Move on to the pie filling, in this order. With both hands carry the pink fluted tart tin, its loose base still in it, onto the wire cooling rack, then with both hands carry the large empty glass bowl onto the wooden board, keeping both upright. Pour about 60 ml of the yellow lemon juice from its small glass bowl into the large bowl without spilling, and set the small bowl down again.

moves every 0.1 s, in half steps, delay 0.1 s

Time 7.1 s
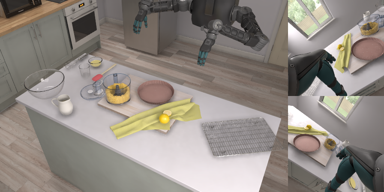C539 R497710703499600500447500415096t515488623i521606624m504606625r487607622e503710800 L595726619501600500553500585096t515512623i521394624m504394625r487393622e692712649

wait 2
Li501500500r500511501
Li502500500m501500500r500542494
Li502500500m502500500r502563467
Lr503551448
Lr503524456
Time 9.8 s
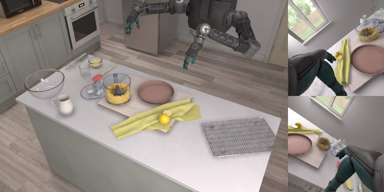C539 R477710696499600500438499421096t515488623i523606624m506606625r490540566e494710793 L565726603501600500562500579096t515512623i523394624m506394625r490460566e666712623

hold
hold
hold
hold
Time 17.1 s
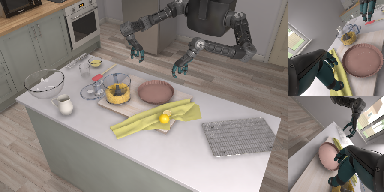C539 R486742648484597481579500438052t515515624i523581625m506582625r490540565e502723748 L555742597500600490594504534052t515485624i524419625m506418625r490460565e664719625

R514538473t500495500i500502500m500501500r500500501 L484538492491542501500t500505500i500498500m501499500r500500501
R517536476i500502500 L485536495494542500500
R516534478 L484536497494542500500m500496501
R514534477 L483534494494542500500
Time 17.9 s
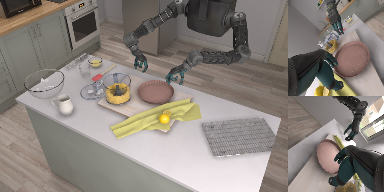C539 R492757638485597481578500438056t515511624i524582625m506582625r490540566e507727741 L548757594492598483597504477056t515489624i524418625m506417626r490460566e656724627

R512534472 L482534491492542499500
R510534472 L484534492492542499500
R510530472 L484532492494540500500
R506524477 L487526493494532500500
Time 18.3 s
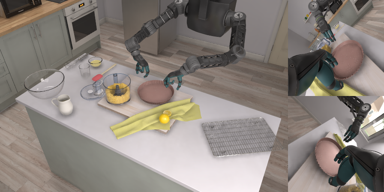C539 R494764632485597481578500438056t515511624i524582625m506582625r490540566e511728735 L544764593487597481586501449056t515489624i524418625m506417626r490460566e646724630

R503516484 L489516494496522501500
R503510492 L494508498
L498504499498504499500
hold
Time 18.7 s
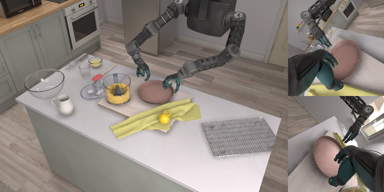C539 R495767629485597481578500438056t515511624i524582625m506582625r490540566e513727733 L542766592484597481579501438056t515489624i524418625m506417626r490460566e642723631

L500500500
hold
R497506501t500506500i500495500m500495500 L500506500t500494501i500505501m500505500
R497514501 L500518500
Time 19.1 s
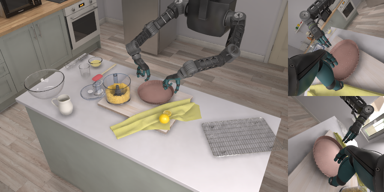C539 R495767629485597481578500438054t515512624i524581625m506581625r490540566e513728733 L542767592484597480579500438054t515488624i524419625m506418626r490460566e642723631

R496532501t500506500i500495500 L502538501i500505500m500505500
R494552498497498501500t500504500i500495500m500496500 L502560501t500496500i500506500m500505500e498516506
R494564498t500504500i500495500m500496500 L502572501502500501500t500496500i500507500m500505500
R496562499i500495500m500496500 L502568501t500496500i500506500m500506500
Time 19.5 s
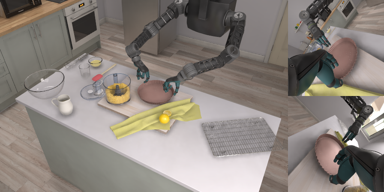C539 R494774629485597480579500438042t515518624i524575625m506576625r490540566e515730732 L543775592485597480579500438042t515482625i524425626m506424626r490460566e641727632

R496550499t500503500i500496500m500496500 L499554502t500495500i500507500m500506500
R497540501t500503500i500496500m500496500 L500540500t500495500i500507500m500506500
R500524500t500503500i500496500m500496500 L500526500t500495500i500507500m500506500
Rt500503500i500496500m500496500 Lt500494500i500506500m500506500
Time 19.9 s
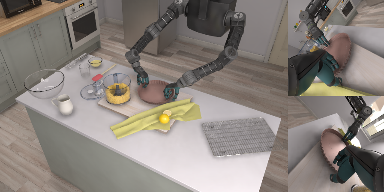C539 R493783629485597479579499439032t515522624i524569625m506570625r490540566e517732731 L542784592483597481578501438027t515476625i524435626m506433626r490460566e640729634

Rt500503500i500496500m500496500 L505514498499498497500t500494500i500506500m500506500
R501510504t500503500i500496500m500496500 Lt500494500i500506500m500506500
Rt500498500i500496500m500496500 Lt499494500i500506500m500506500
Ri500496500m500496500 Lt499494500i500506500m500506500
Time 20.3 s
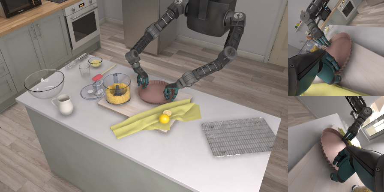C539 R493783628485597479579499439026t516525624i523566625m506566625r490540566e517732731 L542784592483597481579502438015t516470625i524440626m506439626r490460566e639729634

Ri500496500m500496500 Lt500494499i500507499m500506499
Ri500501500m500496500 Lt500494499i500507499m500506499
Rm500496500 Lt500499499m500505499
Rm500496500 Lt500495498i499502499m500501499
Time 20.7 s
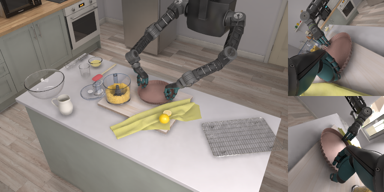C539 R493783628485597479579499439025t515522624i523564625m506561625r490540566e517732731 L542784592484597481579501439003t515464625i524447626m506447625r490460566e639729634

Rm500496500 Lt502485495i498505497m500504497r500500498
Ri500502500m500496500 Lt503475490i498509496m499508495r500500497
Rm500496500 Lt504473488i498512495m499510495
Rm500496500 Lm499510495r500500497
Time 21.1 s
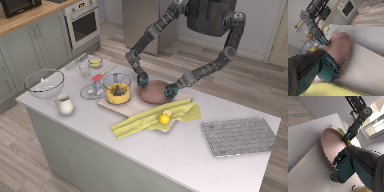C539 R493783628485597479579499439023t515522624i523565624m506556625r490540566e517732731 L542785592484597481579501439000t515462624i524448625m505448624r490460563e639729634

Ri501503501m500496500 Li497511495r500500497
Rt500507499i501500500m500498498
R501502504t501517496i500496499m500494496r500500497 L506506500r500500497
R501494504t502526493i499491498m499490494 L506496500
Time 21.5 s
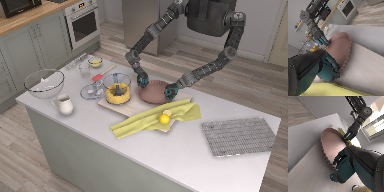C539 R493784628485597479579499439019t515525624i523565624m506555625r490540566e517732731 L542785592484597481579501439000t515462623i524448625m504448624r490460560e640729634

R504474501t502523492i499490497m499489494r500500497 L511476498
R510448495t501516494i499491497m499487494r500500497 L518450491t503475489i497512495m501510494r500499498
R526428481i499494499m499484493e487478502 L531430479
R546422472m499483492r500500497 L552424467
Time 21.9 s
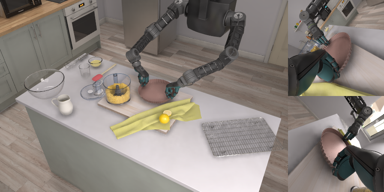C539 R495778628485597479579499439001t516539621i522555622m506554625r490540562e515730732 L544779591484597481579501438000t515461624i524447625m506448624r490459558e644728632

R558428467t502517493i499495499m498482491r500501497 L563428465m499511494r500499499
R559434470t500519493i500495499m496481491 L565434466
R545448475r500501497 L550448471
R529462485t501520492m497481490r500501498 L535464478t501476489r500499499
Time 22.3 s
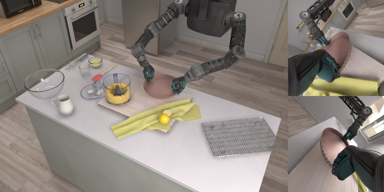C539 R507764622485597479579499439000t517538622i522553623m507552626r490541558e516727729 L555766585484597481579501439000t516461624i524447625m508447624r490458556e653724628

R513480492 L521480488e516484491
L511490493
R498496499r500501499
hold
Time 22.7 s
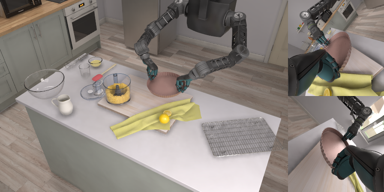C539 R510761620485597479579499439000t517538622i523553623m507552627r490542557e517726728 L559763584484597481579501439000t516461624i524447625m508447624r490457556e655723627

hold
Rm497480488 Lm497512493
B503500506
B509501515
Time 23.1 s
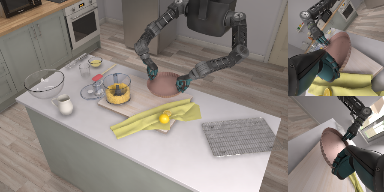C539 R510761620485597479579499439000t517538622i523553623m507552627r490543556e517726727 L559763583484597481579501439000t516461624i524447625m508448624r490457556e655723627

B517502527
B525502539
B532502550
B539502559
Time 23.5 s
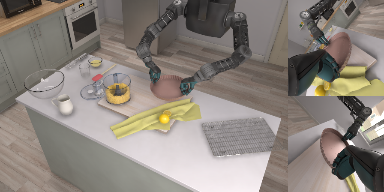C539 R517761605487597478584499446000t517538622i523553623m506552627r490543556e515726709 L569763572486597480584501445000t515461624i524447625m507448624r490457556e662723622

B545500567
B550498574
B554496579
B557492583
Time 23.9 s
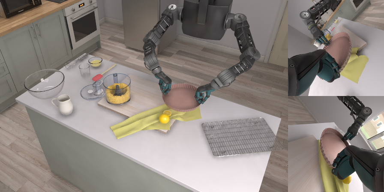C539 R535761571491597476593499463000t517538622i523553623m506552627r490543556e513726671 L592763549490597478593501462000t515461624i524447625m507448624r490457556e675723616

L506496496499500497500 B558488586
B557485587
B555482585
Ri499497499m498480487 B552480582
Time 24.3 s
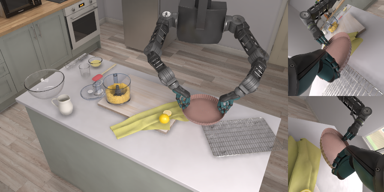C539 R562761537497597475599499486000t517538622i523553623m506552627r490543556e516726629 L622763529495597476599501485000t515461624i524447625m507448624r490457556e686723614

B548478578
R496498501 Lt502476489m498513492 B543477572
B536478565
B530480556
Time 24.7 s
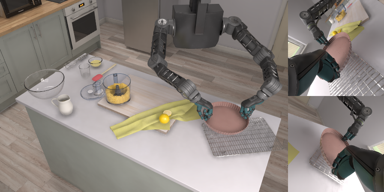C539 R591761513503597475600499509000t517538622i522553623m506552626r490543556e523726597 L651763519501597475600501508000t513462624i524448625m502448623r490457556e693723617

Lt505476490m503510495 B523482546
L506498502 B518486535
Lt505475489m503511494 B512490524
B506495512
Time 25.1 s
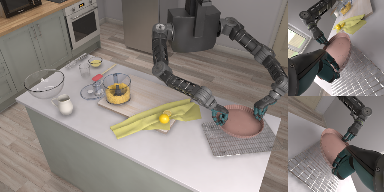C539 R603761506506597475598499519000t517538622i522553623m506552626r490543556e528726582 L663763519504597476598501518000t515461624i524447625m503448624r490457556e695723620

hold
hold
Rt500520491m498479486
Lt503476489
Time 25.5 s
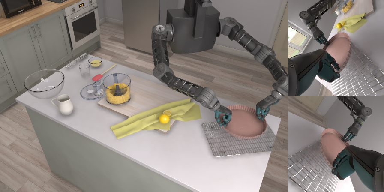C539 R605761506506597475598499520000t517538622i522553623m506552626r490543556e528726581 L665763519504597476598501519000t515461624i524447625m503448624r490457556e695722620

hold
hold
R499510497500500500500 L499510497500500500500
R497524497 L497524497
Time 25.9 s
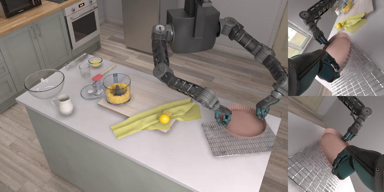C539 R605761506507597475598499520000t516538622i522553623m506552626r490543556e528726581 L665763519504597476598501519000t514462624i524448625m503448623r490457556e694723620

R493548495 L494548494
R492566493 L492566493
R491578490 L493578491
R493578491i500498500 L493576491
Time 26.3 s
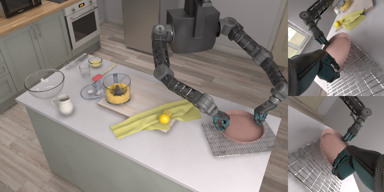C539 R604774504507597475598498521000t516538623i522553623m506551626r490543556e530730583 L663775517503597476598501519000t514462624i524448625m503449623r490457556e691727619

R494562494 L494564494t502476489i497513494m502511493
R497546497 L497548497
R499530497 L499530497
R499522497 L501522498
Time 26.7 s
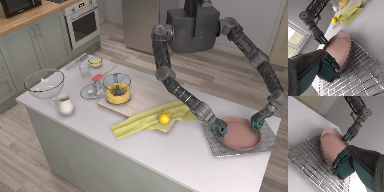C539 R603784503507597475598498521000t516537623i522553623m506551625r490543556e533732584 L662786516503597475598501519000t515462624i525449625m506449623r490457556e687730618

R499514497 Lt501475489m500510495
R497514501 L501514504
hold
Li495511495m497509495
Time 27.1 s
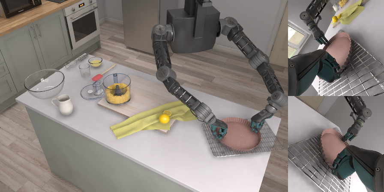C539 R604784503507596475598498521000t516537623i522552623m506550625r490543556e533732584 L662786516503597475598502519000t515462624i524449624m508449623r490457556e686731618

hold
Rt500518492i500502500m498483490
Rt499507499i501512504m499493496r500498504
Rt498487504i503532505m500517503r500495527
Rt498460503i500539503m501539504r498519558
R497512503t500453499i499539501m500552501r497556560 Lt503475489m498510495
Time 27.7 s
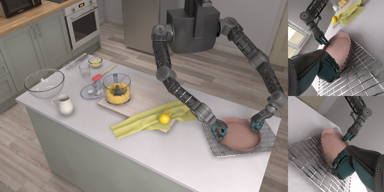C539 R603784503507596474598498521015t515531625i523564627m506558626r490536572e533732584 L662786516503597475598501519000t514462624i523449624m507449623r490457556e687731618

Rt501465496i500527498m498538498r498569536
Ri499516496
Ri499515495m498508498r501515499
Rr500505499
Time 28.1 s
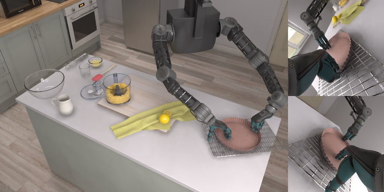C539 R603785503507597475598498520096t515489623i521600626m504604626r488604622e533733584 L662786516503597475598501519000t514462624i523449624m508448623r490457556e687731618

hold
Rt500517501i500483502m500488500r500490499 Lt502487496i499506498m499505498
R499498502i500480503 Lt500501500i500501500m500501500
Rt500515501i501483502m500488500r500489500 L501512504t500502500i500498500m500498500
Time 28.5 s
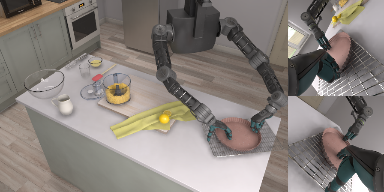C539 R603785503507597475598499520081t515501624i520597625m504597625r488596621e533733584 L662786516503597475598501519000t514463624i523449625m508449623r490457556e686731618

Rt500506500i501487501m500488500r500488500 Lt500504500i500496500m501495500
R497498501t499505500i501494500m500494500r500494500 L503504503t500509500i501488501m501487501r500501502
R497486501i500494500m500495500r500495500 L503490503t501522499i501472501m500476501r500502506
R496466499t500501500i500499500m500499500r500497500 L500470500500500500500t501523500i501466500m500474501r500502508
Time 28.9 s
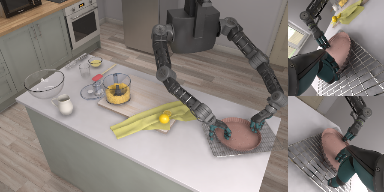C539 R603785503507597475598499520065t515508624i521588625m504588625r488587621e533732584 L663786516504597476598501519013t514470624i523445624m509440624r490458557e687730618

R494444494498500499500t500506500i500497500m500498500 L493446495497500501500i500464498m498481501r500502506
R488428481493500495500t501512500i500494501m500496500 L490428481491502501500i499487500r500501504e512472496
R479420469488498492500t500503500i500498500m500499500 L483418469485502501500i500500501r500500503
R470416458481496489500t500496500m500499500 L475414455480504503500i500507502m499499500
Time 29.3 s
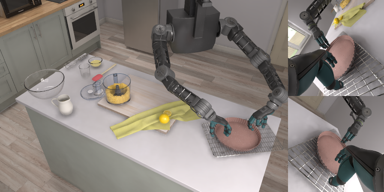C539 R601773501508596472598498520053t515516624i521583626m504585625r488585621e529729582 L661775514503596472598502518062t515490624i523409624m507417625r490460564e689726617

R462414446477496486500i500501500 L469412444475504506500
R459418443477496486500 L470414441472504507500
R462424444477496486500t500498500 L471420443473504505500
R471438456481498487500 L475436455478504503500
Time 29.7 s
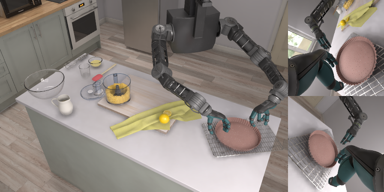C539 R594754489519588457597491525059t515510624i521584626m504585625r488585621e525724580 L655756501498589454599509514060t515491624i523416625m506416625r490460566e684720612

R479458469488498492500 L482454468484502503500
R489476483493500495500 L491476482491502501500
R498490495
R500498500 L500498500498500499500
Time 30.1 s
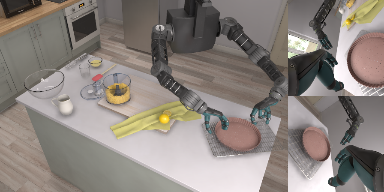C539 R591748485523585452596489526060t515510624i521584626m504585625r488585621e525721580 L652749496497585447599511512060t515491624i523416625m506416625r490460566e680718610

hold
hold
hold
B500500497
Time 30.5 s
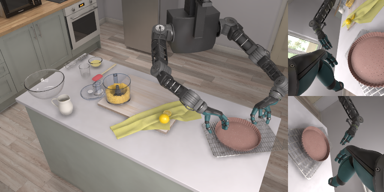C539 R591748485523585452596489526060t515510624i521584626m504585625r488585621e524721580 L652749496497585447599511512060t515491624i523416625m506416625r490460566e681718610

B501499493
B503497487
B504496481
B506495475
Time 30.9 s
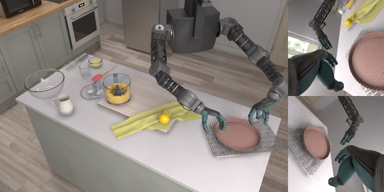C539 R584748484521585451597489522060t515510624i521584626m504585625r488585621e520721581 L646749494495585447599511509060t515491624i523416625m506416625r490460566e678718606

B507494470
B509492465
B510491459
B513490454
